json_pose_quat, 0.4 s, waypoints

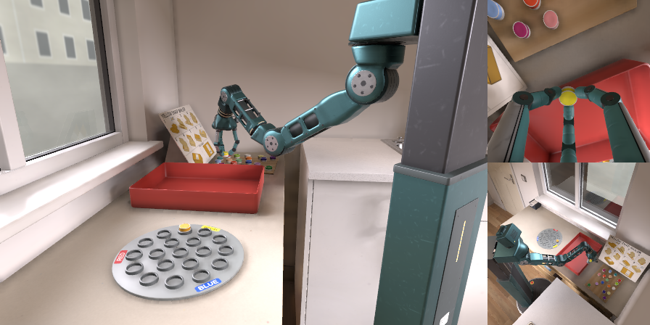R 645 98 938, 0 0 -100, -99 14 0, 25, tips 0 -22 152, 17 10 153, -18 10 152. Base. Camera -394 735 1239, 79 -55 -27, -58 -82 -1
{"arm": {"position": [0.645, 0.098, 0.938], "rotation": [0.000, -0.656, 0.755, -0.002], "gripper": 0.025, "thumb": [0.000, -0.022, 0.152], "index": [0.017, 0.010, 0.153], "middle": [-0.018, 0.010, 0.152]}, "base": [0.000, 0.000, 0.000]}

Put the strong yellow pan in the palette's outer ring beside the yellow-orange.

{"arm": {"position": [0.578, 0.231, 0.937], "rotation": [-0.002, -0.722, 0.692, 0.001], "gripper": 0.010, "thumb": [0.000, -0.015, 0.150], "index": [0.008, 0.003, 0.148], "middle": [-0.009, 0.006, 0.148]}}
